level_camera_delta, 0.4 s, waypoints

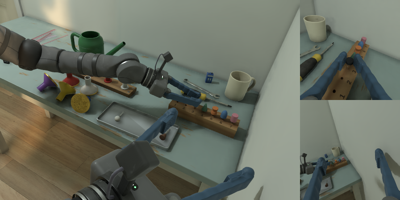R 98 263 227, 75 11 66, 66 4 -75, 124. L 191 480 613, 93 36 -10, -11 0 -99, 18. Camera 1359, 5 63 78, 100 -7 0

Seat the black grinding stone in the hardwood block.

R500500500 L500512500500500500482
